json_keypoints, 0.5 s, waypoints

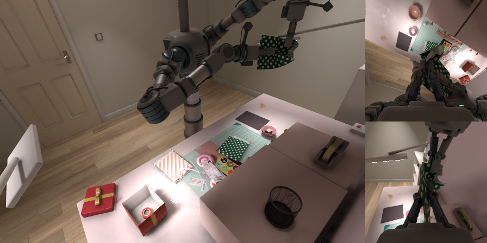R 446 -132 569, 64 76 -12, 77 -60 22, 2. L 504 -86 592, 0 0 -100, 5 -100 0, 2. Base. Camera 529 -957 817, -44 67 -60, 87 49 -9
{"right": {"points": [369.7, -223.0, 584.1, 437.7, -125.0, 567.0, 454.3, -138.1, 571.7]}, "left": {"points": [504.4, -85.8, 712.4, 504.5, -96.4, 592.4, 503.5, -74.8, 592.4]}, "base": [0.0, 0.0, 0.000]}

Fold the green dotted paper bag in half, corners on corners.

{"right": {"points": [369.4, -232.8, 562.2, 436.2, -132.6, 559.9, 451.7, -144.9, 562.3]}, "left": {"points": [504.3, -85.3, 712.1, 508.1, -94.6, 592.1, 500.0, -76.3, 592.1]}, "base": [0.0, 0.1, 0.000]}
